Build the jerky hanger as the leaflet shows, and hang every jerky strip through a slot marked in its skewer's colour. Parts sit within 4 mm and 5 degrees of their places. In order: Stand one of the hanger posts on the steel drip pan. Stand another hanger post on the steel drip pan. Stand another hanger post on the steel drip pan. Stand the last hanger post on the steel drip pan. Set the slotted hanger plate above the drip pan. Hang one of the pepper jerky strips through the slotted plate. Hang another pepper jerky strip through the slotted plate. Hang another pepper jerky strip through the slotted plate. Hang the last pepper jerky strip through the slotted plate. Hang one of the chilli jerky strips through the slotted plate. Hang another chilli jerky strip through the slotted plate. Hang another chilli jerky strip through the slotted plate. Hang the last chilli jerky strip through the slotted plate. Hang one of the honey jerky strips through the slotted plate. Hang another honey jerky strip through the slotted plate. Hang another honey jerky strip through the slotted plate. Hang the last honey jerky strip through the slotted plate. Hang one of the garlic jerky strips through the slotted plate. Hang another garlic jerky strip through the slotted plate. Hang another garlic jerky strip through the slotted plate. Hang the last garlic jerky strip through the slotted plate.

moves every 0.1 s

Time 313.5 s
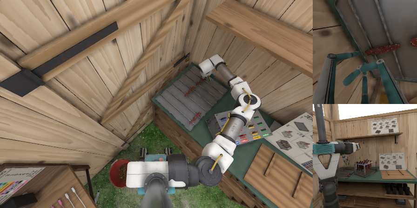C566 R609742426536585538408527528052t500474700i462478622m477513699e612654316

R497528514502506500500
R499519507
R499511503501502500500
R500504500
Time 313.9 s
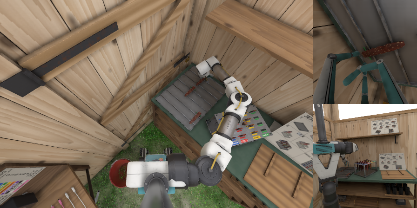C566 R609750429538585537409526532052t500474700i462478622m477513699e606658321

R500501499
hold
R499499499
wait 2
R499505499
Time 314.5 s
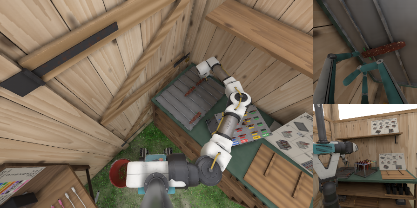C566 R609750429538585537409526533052t500474700i462478622m477513699e606658321

R499512499500499500500
R499516499
R499514499
R499509499
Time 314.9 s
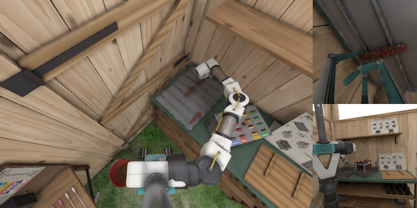C566 R609755430537585537409526532052t500474700i462478622m477513699e605661322

R499505498
hold
hold
hold
R499498499
